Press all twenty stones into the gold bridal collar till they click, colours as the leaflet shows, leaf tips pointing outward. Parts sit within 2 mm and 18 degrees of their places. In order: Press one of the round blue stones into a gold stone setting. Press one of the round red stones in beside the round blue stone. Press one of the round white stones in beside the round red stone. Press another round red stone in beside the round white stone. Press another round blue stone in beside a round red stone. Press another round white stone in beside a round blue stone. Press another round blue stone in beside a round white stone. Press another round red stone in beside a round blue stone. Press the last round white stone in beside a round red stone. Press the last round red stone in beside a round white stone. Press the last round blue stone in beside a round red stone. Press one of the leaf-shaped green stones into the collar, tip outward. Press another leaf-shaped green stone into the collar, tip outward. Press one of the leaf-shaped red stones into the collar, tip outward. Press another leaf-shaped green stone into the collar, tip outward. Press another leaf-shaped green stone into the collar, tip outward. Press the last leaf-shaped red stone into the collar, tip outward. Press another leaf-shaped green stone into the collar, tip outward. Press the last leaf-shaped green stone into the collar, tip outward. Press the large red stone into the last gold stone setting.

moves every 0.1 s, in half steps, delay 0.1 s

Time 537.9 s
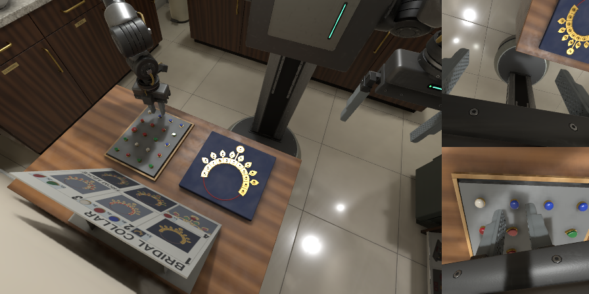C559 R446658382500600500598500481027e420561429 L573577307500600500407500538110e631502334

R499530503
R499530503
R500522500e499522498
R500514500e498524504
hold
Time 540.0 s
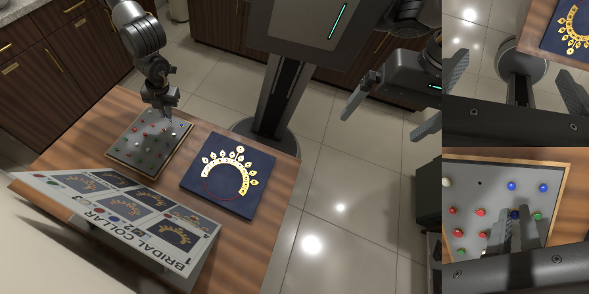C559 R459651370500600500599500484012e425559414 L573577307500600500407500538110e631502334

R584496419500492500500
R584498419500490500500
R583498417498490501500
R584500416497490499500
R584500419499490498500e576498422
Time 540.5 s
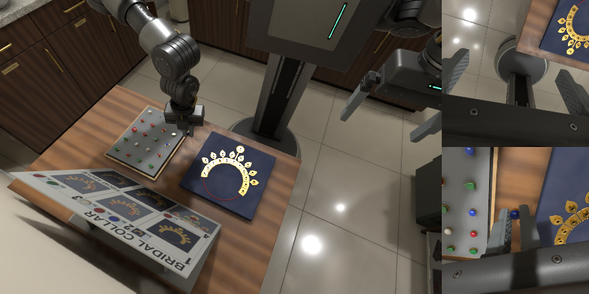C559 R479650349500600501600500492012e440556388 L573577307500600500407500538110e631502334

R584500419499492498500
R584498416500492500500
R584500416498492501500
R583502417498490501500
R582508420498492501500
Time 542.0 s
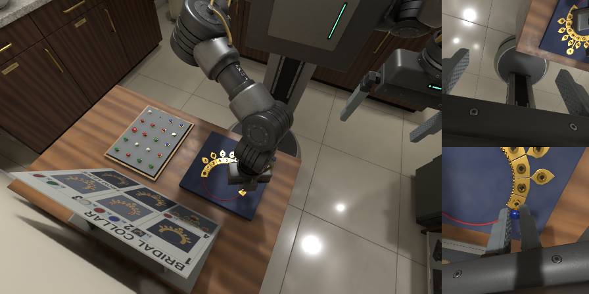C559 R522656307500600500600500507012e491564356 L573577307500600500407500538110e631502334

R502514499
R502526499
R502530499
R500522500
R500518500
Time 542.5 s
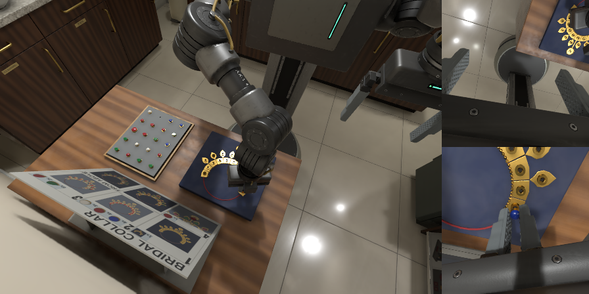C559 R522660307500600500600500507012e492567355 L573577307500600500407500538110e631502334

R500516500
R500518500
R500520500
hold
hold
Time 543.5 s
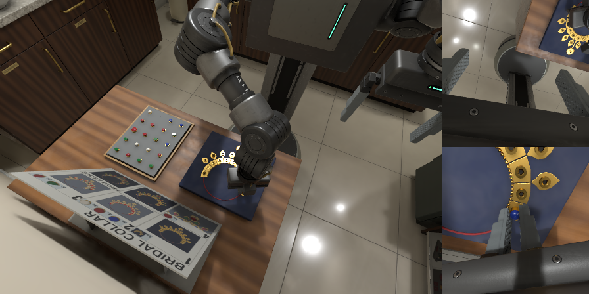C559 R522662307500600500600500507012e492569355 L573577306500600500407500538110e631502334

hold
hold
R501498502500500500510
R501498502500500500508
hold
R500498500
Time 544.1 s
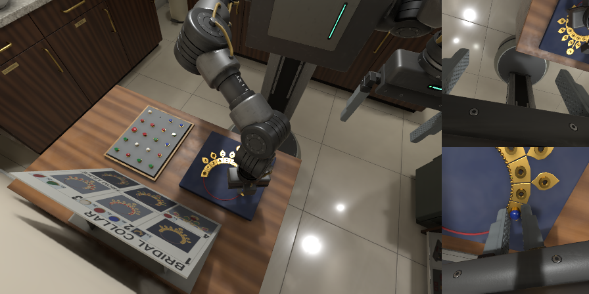C559 R522662307500600500600500507022e492569355 L573577306500600500407500538110e631502334

R500494500
R500484500
R490472504
R472458508
R444456516500500500506e445458518
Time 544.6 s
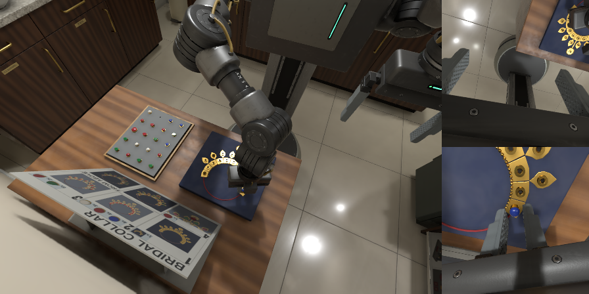C559 R522659307500600500600500507020e491567355 L573577306500600500407500538110e631502334

R420466527
R401480534
R395488535
R392494535
R394496534e420484546
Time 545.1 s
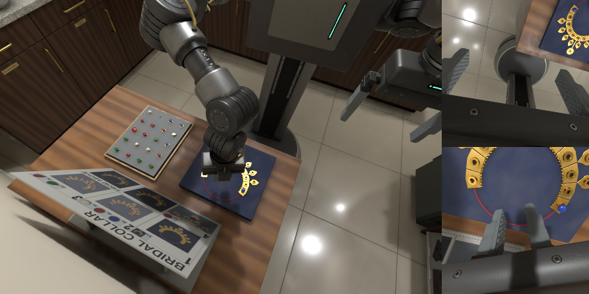C559 R502652314500600500600500507026e473560362 L573577307500600500407500538110e631502334

R393498537
R393498537
R393500537
R392500535
R394500534e447494547
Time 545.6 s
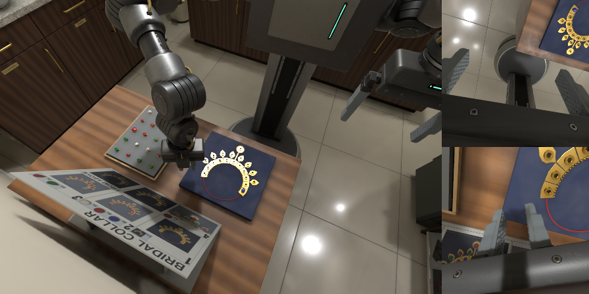C559 R476652322500600500600500507026e454557374 L573577307500600500407500538110e631502334

R395500535e452492547
R396500534e456492547
R395502535
R392506535
R394508534
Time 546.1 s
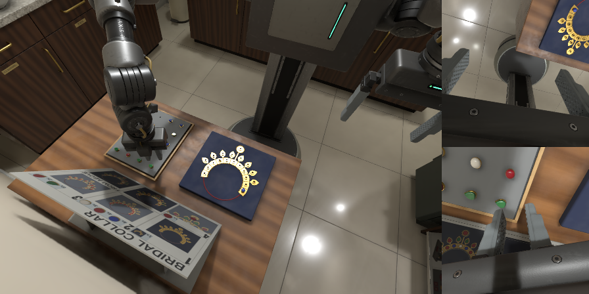C559 R449652331500600500600500507026e441556386 L574577307500600500407500538110e631502334

R403514533e471522533
R417518529e475530528
R438522522e483528518
R463522512e493518507
R484518505e501512497
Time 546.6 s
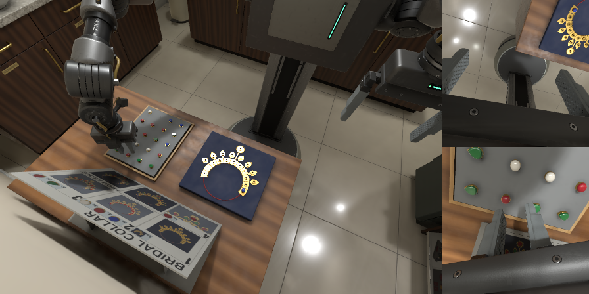C559 R427655338501600500600499507026e434561394 L573577307500600500407500538110e631502334

Re502504496
hold
hold
hold
R499514503
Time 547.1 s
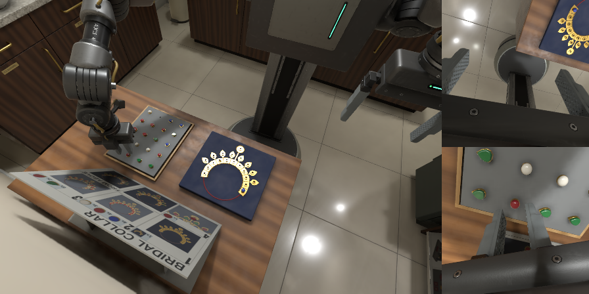C559 R425658339500600500600500507026e434563394 L573577307500600500407500538110e631502334

R500528504
R500534504
R500528500
R500518500
R500510500
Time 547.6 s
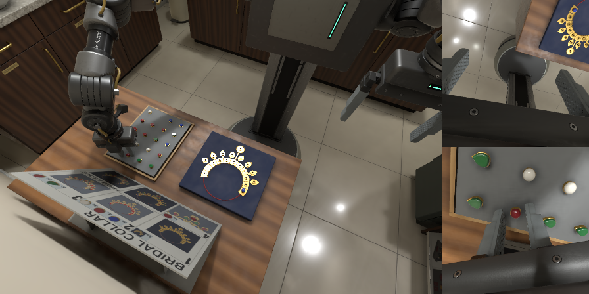C559 R425664339500600500600500507026e434566394 L573577307500600500407500538110e631502334

hold
hold
hold
R500500500500500500474
hold
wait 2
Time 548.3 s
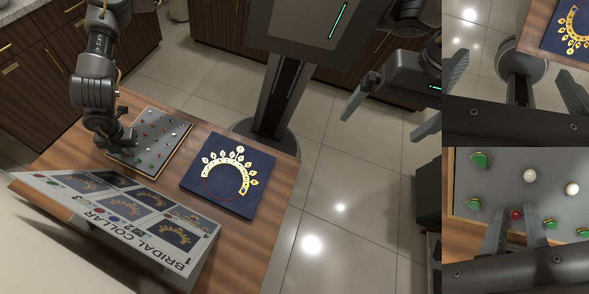C559 R425665339500600500600500507015e434567394 L573577307500600500407500538110e631502334

hold
hold
R501494502
R501482502
R508464497
R520448494
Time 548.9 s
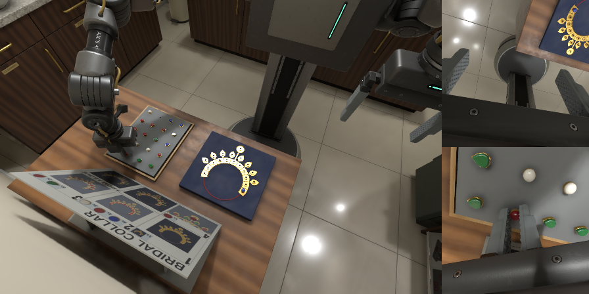C559 R425663340500600500600500507012e434566394 L573577307500600500407500538110e631502334

R546442487
R575448481
R599462473e523472473
R607476471e530480465
R610486469e536490456
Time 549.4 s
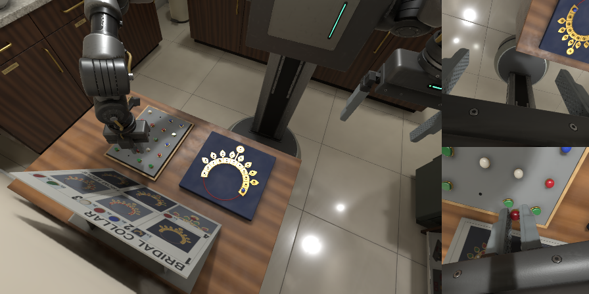C559 R441651335500600500600500507012e436559393 L573577307500600500407500538110e631502334

R611494470e540496454
R611498470e545498451
R610500471
R613498469
R611500470
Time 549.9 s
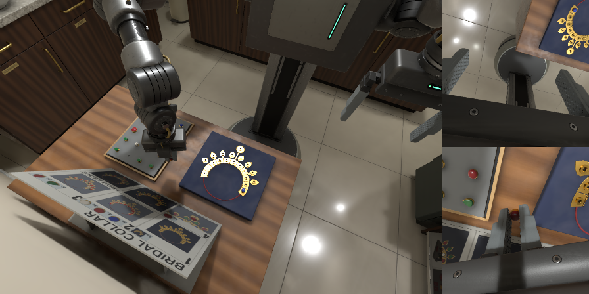C559 R468650328500600500600500507012e446557381 L573577307500600500407500538110e631502334

R613500469
R611500470e570504446
R611500470e574502449
R611500470e582500451
R611504470
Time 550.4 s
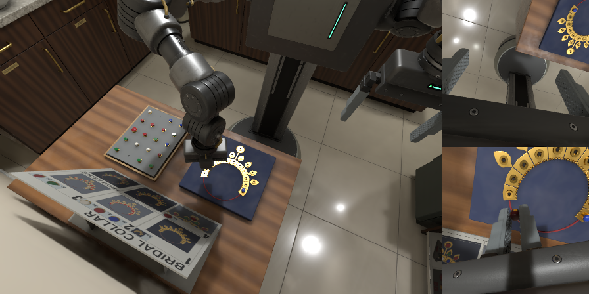C559 R496650320500600500600500507012e462559368 L573577307500600500407500538110e631502334

R610508471
R603514473
R589520477
R567522482
R540524489
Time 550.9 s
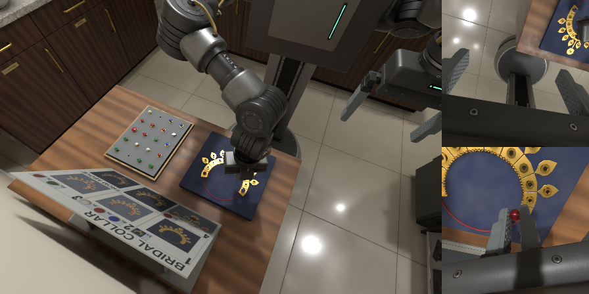C559 R521653313500600500600500507012e483562358 L574577307500600500407500538110e631502334

R517518497
R504508500
R500502500
hold
hold
R501512502
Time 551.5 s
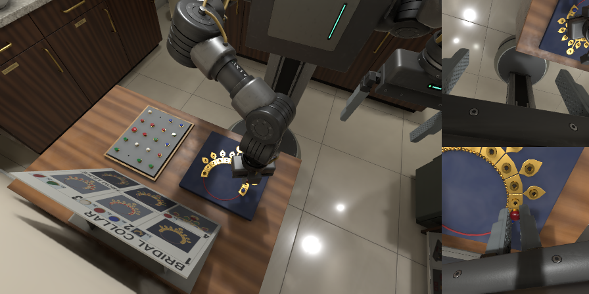C559 R525656312500600500600500507012e488565356 L573577307500600500407500538110e631502334

R499524503
R499528503
R498522501
R500518500
R500518500
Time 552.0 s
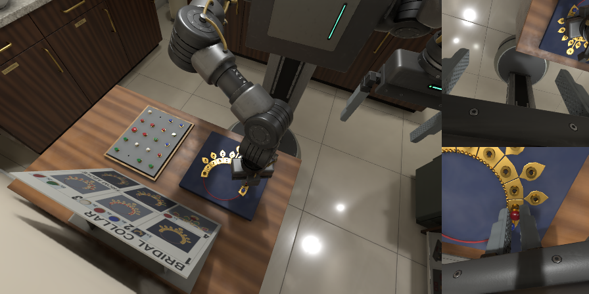C559 R525661313500600500600500507012e489569356 L573577307500600500407500538110e631502334

R500518500
R500516500
R500516500
R500514500
R501504502
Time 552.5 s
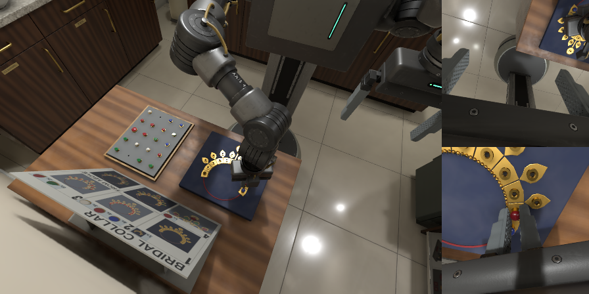C559 R525663312500600500600500507012e489570356 L574577307500600500407500538110e631502334

R501496502e500488500
R501494502
hold
hold
R501492502500500500510
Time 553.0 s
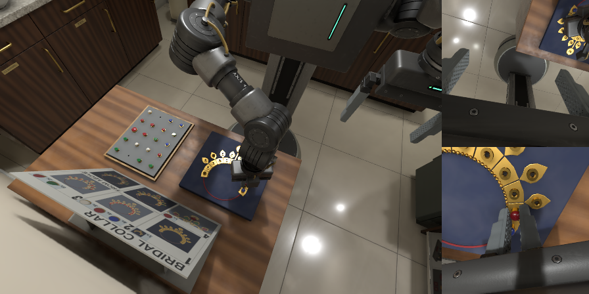C559 R525663312500600500600500507012e489569356 L573577306500600500407500538110e631502334

R501492502500500500508
hold
hold
hold
R499492498
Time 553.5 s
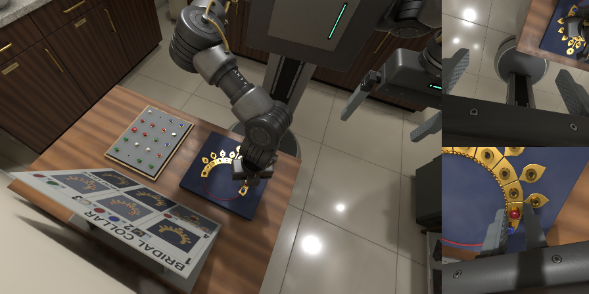C559 R525662313500600500600500507020e489568356 L574577307500600500407500538110e631502334

R496480500
R483464506
R463456516500500500506
R433460525
R413474534500500500507
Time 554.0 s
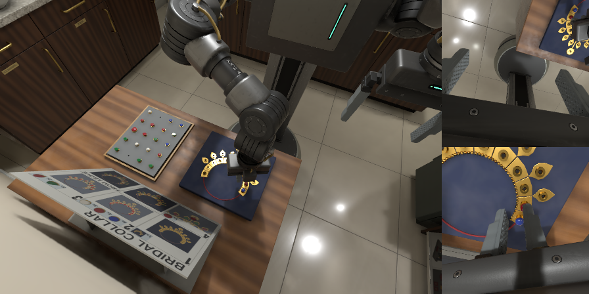C559 R520655314500600500600500507020e485564357 L574577307500600500407500538110e631502334

R399486538
R395492540e408486546
R395494540e413486550
R398496541e421486552
R398500541
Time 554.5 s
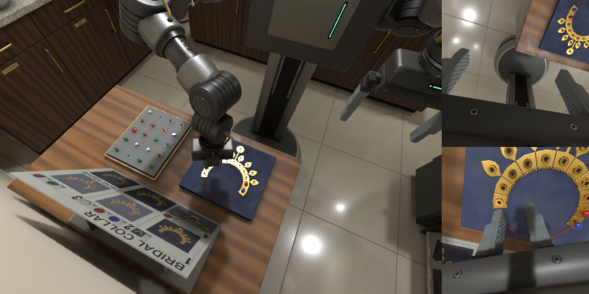C559 R495652324500600499600500507027e463560367 L573577307500600500407500538110e631502334

R397500539
R395500540
R397500539
R397502539e445494558
R395502540e451494557
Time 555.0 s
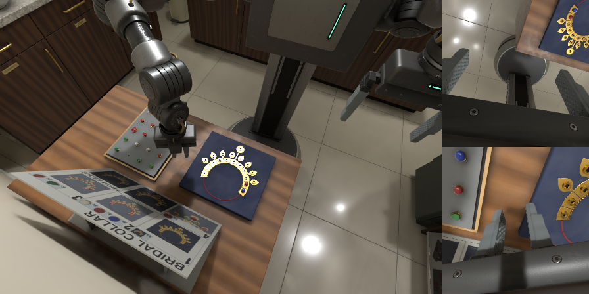C559 R469652334500600500600500507027e445559382 L573577307500600500407500538110e631502334

R400506539e453498558
R400510539e459504554
R413516534
R427522527
R452524518
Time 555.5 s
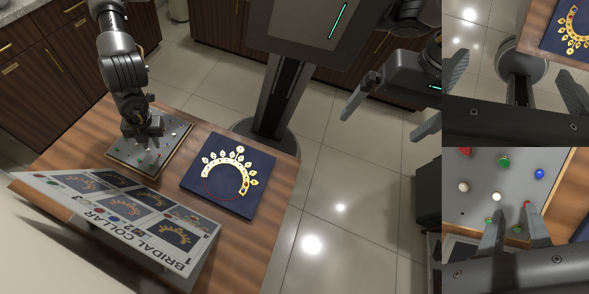C559 R446654343500600500600500507027e434559396 L573577307500600500407500538110e631502334

R476520510
R493512504
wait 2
R500500500
hold
R500508500
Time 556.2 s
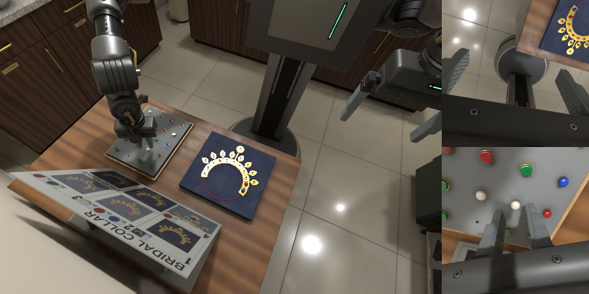C559 R441658345500600500600500507027e431562399 L573577307500600500407500538110e631502334

R500520500
R500528500
R500530500
R500524500
R502514499
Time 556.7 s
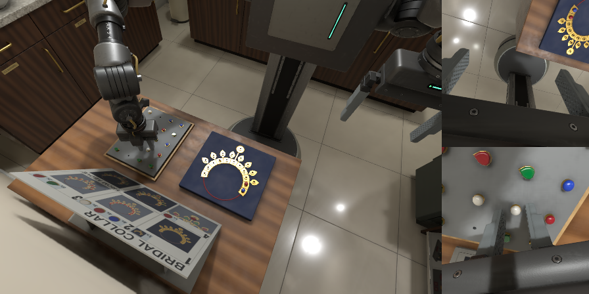C559 R441663345500600500600500506027e432565398 L573577307500600500407500538110e631502334

hold
R500502500
R500500500502500499473
hold
R500500500500500500500
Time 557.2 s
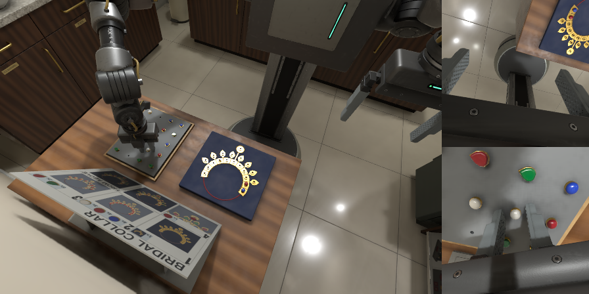C559 R441665345500600500600500507027e432566398 L573577307500600500407500538110e631502334

hold
hold
hold
R500498500
R500488500
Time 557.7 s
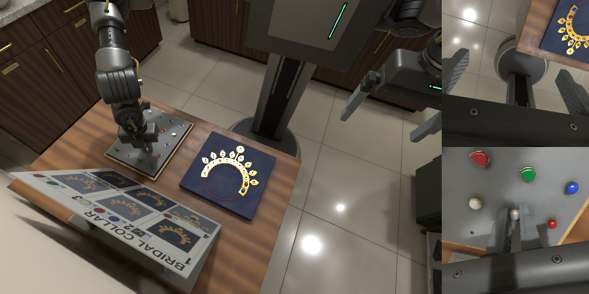C559 R441665345500600500600500507012e432566398 L573577307500600500407500538110e631502334

R503476501
R512458497
R528444492e507462496
R557444481e518462479
R583456474e529470463
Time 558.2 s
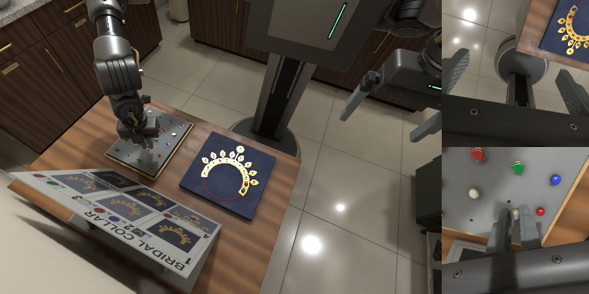C559 R444656343500600500600500506012e432562398 L573577307500600500407500538110e631502334

R600470470
R606480466
R607490468
R606496469
R607498468e559498439
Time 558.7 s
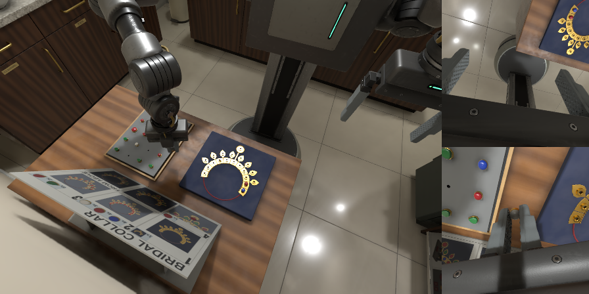C559 R469650336500600500600500506012e441558387 L573577307500600500407500538110e631502334

R606500466e564496441
R608498465
R609500467
R607500468
R606504469
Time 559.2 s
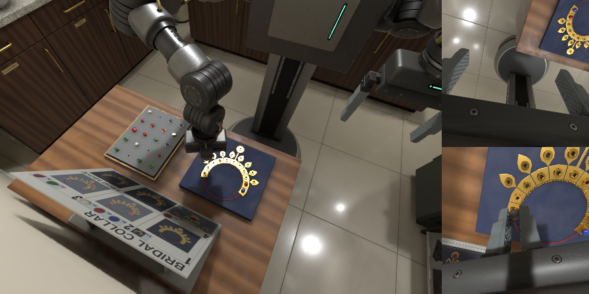C559 R496650327500600500600500506012e457558372 L573577307500600500407500538110e631502334

R605506467
R603512468e586512456
R591516471e583512462
R575520476e567516472
R548522486e548518482
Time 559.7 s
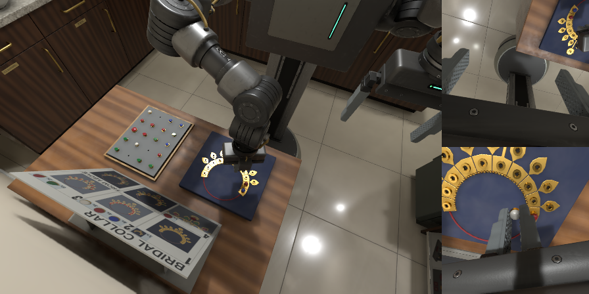C559 R521652320500600501600500506012e478561360 L574577306500600500407500538110e631502334

R525522494
R507512496
R502506499
R500500500
hold
hold
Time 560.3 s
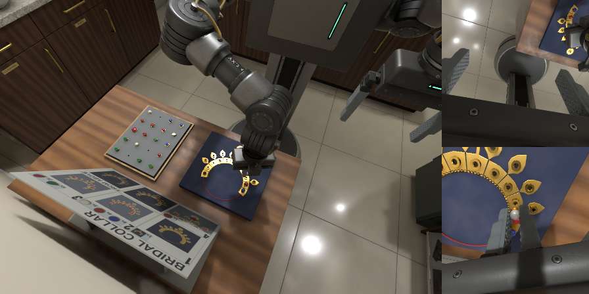C559 R526656318500600500600500506012e485564357 L573577307500600500407500538110e631502334

R498512501
R498524501
R501528502
R500522500
R500518500
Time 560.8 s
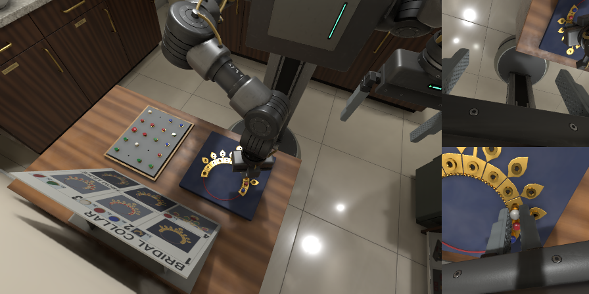C559 R525660318500600500600500506012e485567357 L573577307500600500407500538110e631502334

R500518500
R501518502
R500516500
R499516503
R499514503
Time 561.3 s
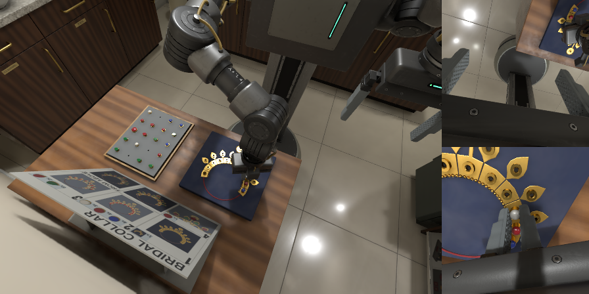C559 R525663318500600500600500506012e485569357 L574577307500600500407500538110e631502334

R499506503
R499496503
hold
R499494503
hold
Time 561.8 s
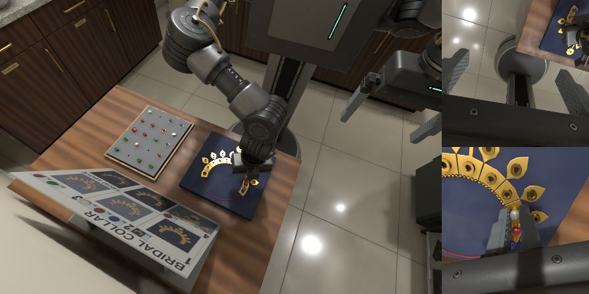C559 R525663318500600500600500507012e485569357 L573577306500600500407500538110e631502334

hold
hold
R499494503500500500510
R499494503500500500508
hold
R500498500
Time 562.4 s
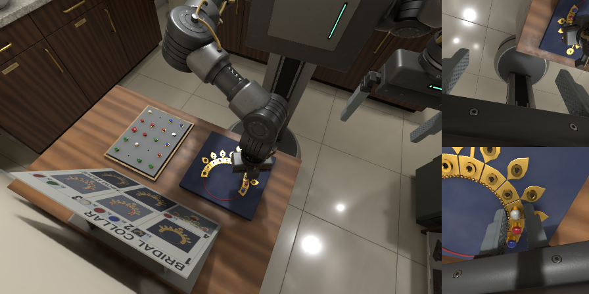C559 R525662319500600500600500506022e485569357 L573577307500600500407500538110e631502334

R501494497
R501484497
R490470506500498500503
R469458522
R441456537500496500504e434460527
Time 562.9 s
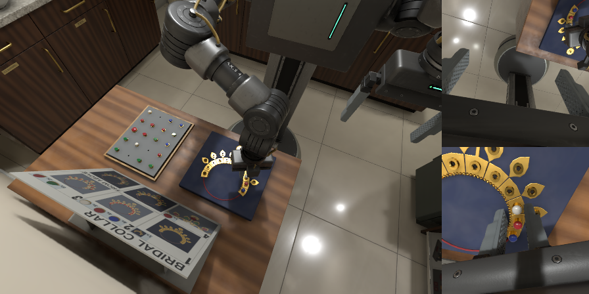C559 R524658319500600500600500507023e484567357 L574577306500600500407500538110e631502334

R416468550500494500500e414462540
R402482559500494500500
R396490563502494499500
R397494562502492499500
R397498562503492501500
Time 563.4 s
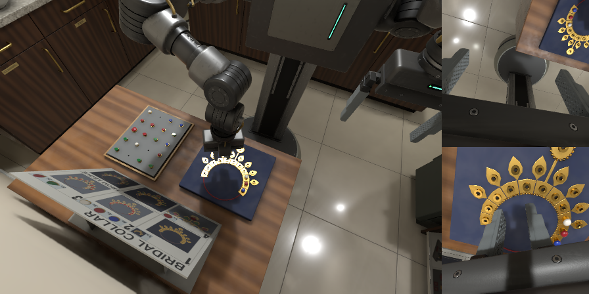C559 R503652332500600500599500512027e463560368 L573577307500600500407500538110e631502334

R398500564501492502500
R398498564500490500500e420492576
R397500562500490500500e425492580
R397500562500490500500e429492587
R398502564500492500500e434498591
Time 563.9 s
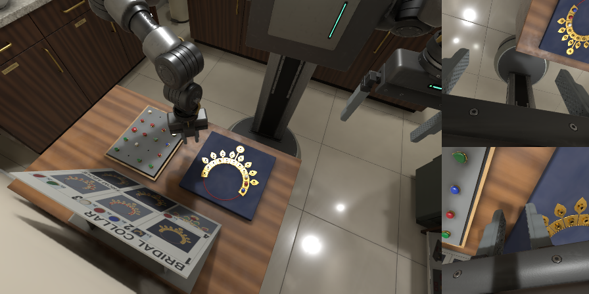C559 R477652348500600500598500520027e441558386 L573577307500600500407500538110e631502334

R398498564500492500500e439498595
R397498562503492501500e445500593
R397502562503492501500e455504590
R399504561501492502500e460506591
R399506561500492500500e464510593
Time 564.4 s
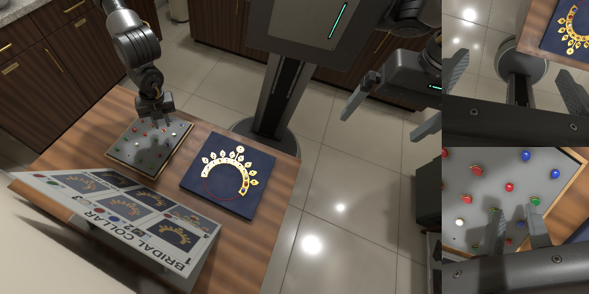C559 R451652363500600500596500527027e426558410 L573577307500600500407500538110e631502334

R403512561500494500500e472512586
R415520553500496500500e480514569
R437524539501496502500
R462524522
R482518509
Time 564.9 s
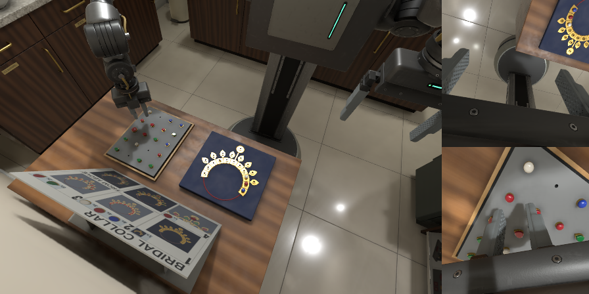C559 R431656376501600500595499532027e420561429 L573577307500600500407500538110e631502334

R495510503
R500502500498500501500
R501500502
hold
R500502500
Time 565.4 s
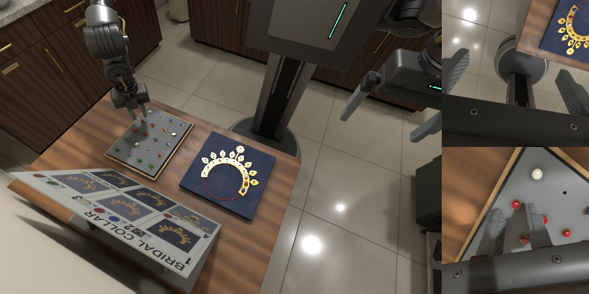C559 R430658377500600500595500532027e419563430 L573577307500600500407500538110e631502334

R502512499
R501524502
R501530502
R501526502
R500518500
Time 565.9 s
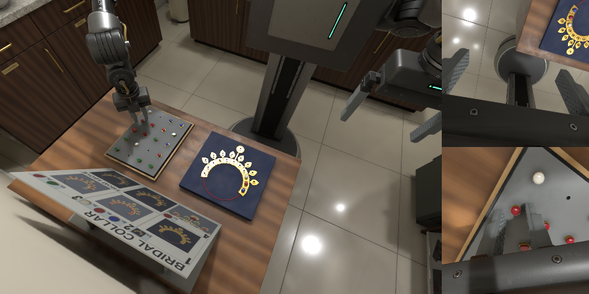C559 R430663377500600500595500532027e419565430 L573577307500600500407500538110e631502334

R500510500
hold
hold
R500500500500500500473
hold
hold
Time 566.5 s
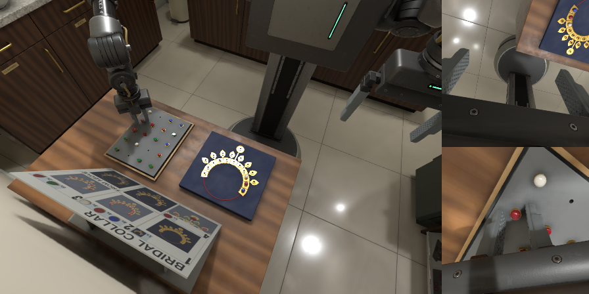C559 R430665377500600500595500532027e419566429 L573577307500600500407500538110e631502334

hold
R500498500
R500488500
R503474498
R516454492
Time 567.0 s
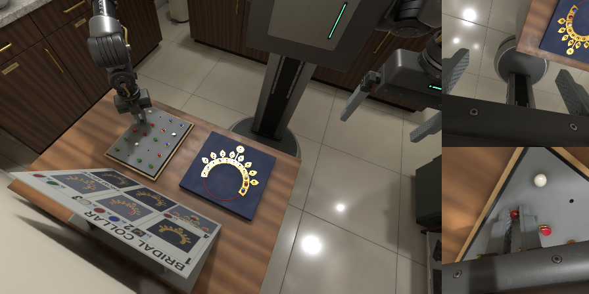C559 R430664377500600500595500532012e419566429 L573577307500600500407500538110e631502334

R533442484500498500500
R560444467e514466458
R583458452e521468432
R600474444502498499500e530474413
R601484443502496499500
